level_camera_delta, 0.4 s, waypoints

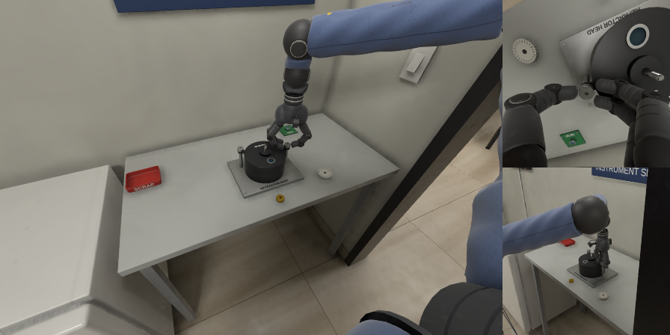R 137 467 624, 1 100 -1, -100 1 4, 26, tips 0 -25 159, 15 24 160, -15 24 160. Base. Head -13 43. Camera 569, 0 68 73, 100 0 0

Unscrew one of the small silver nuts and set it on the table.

R499500500501587500491t500500500i500491500m500491500
